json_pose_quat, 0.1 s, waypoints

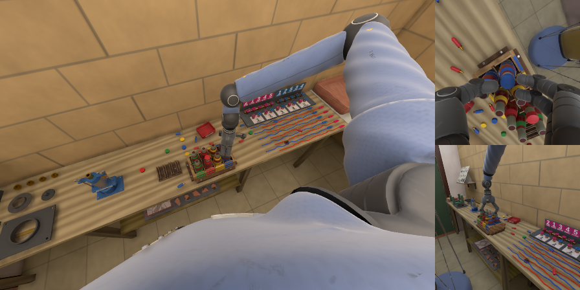R 551 -193 990, -1 1 -100, -88 47 1, 31, tips 0 -28 158, 15 26 160, -15 26 160. Base. Head -15 57. Camera 125 -25 1743, 52 -14 -84, -26 -97 0
{"arm": {"position": [0.551, -0.193, 0.990], "rotation": [0.001, 0.516, -0.856, -0.006], "gripper": 0.031, "thumb": [0.000, -0.028, 0.158], "index": [0.015, 0.026, 0.160], "middle": [-0.015, 0.026, 0.160]}, "base": [0.000, 0.000, 0.000], "head": [-0.260, 0.994]}

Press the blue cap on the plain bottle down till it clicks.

{"arm": {"position": [0.551, -0.193, 0.989], "rotation": [0.004, 0.516, -0.856, -0.008], "index": [0.015, 0.025, 0.160]}, "base": [0.000, 0.001, 0.000], "head": [-0.256, 0.992]}
